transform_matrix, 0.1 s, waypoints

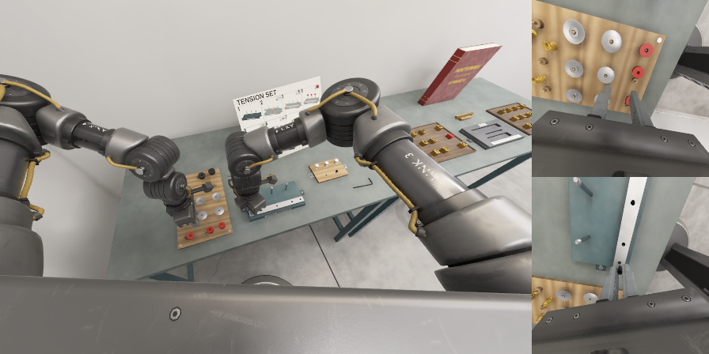R 399 64 63, 0 0 -100, -72 -70 0, 9. L 356 250 74, 1 -1 -100, -94 -33 0, 33. Base. Camera 123 2 646, 59 2 -81, 3 -100 0
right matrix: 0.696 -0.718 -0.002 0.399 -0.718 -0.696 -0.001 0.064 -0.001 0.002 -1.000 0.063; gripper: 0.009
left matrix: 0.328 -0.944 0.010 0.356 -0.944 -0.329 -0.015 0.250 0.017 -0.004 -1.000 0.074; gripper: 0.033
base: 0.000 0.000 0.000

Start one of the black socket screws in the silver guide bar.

right matrix: 0.695 -0.719 -0.001 0.399 -0.719 -0.695 0.000 0.063 -0.001 0.000 -1.000 0.058; gripper: 0.000
left matrix: 0.329 -0.944 0.010 0.356 -0.944 -0.329 -0.015 0.250 0.017 -0.004 -1.000 0.075
